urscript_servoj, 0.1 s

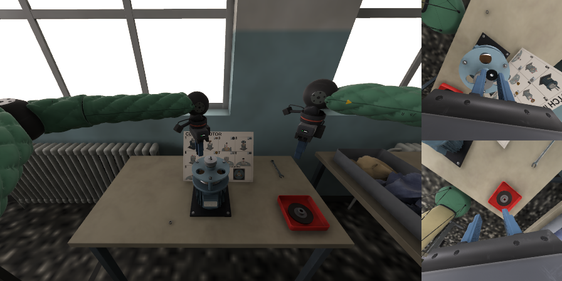R joints 115 65 -106 122 -78 90 6, 634 -329 372, 0 0 -100, 77 -64 0, 46. L joints 99 35 -94 109 97 -88 6, 718 47 317, 0 0 -100, 93 38 0, 25. Torso joints 681. Base. Head 0 30. Camera 154 -3 704, 86 0 -51, 0 -100 0
servoj([2.0139, 1.1347, -1.8494, 2.1293, -1.3563, 1.5779, 0.0970]) # right
rq_move(148) # right
servoj([1.7220, 0.6042, -1.6384, 1.8977, 1.6848, -1.5407, 0.1022]) # left
rq_move(198) # left
set_torso([0.681])
set_base([0.000, 0.000, 0.0000])
set_head([0.0007, 0.5251])

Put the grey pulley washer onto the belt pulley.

servoj([1.7236, 0.5433, -1.6406, 1.8643, 1.6898, -1.5372, 0.0937]) # left
rq_move(254) # left
set_base([0.000, 0.000, 0.0001])
set_head([-0.0016, 0.5262])
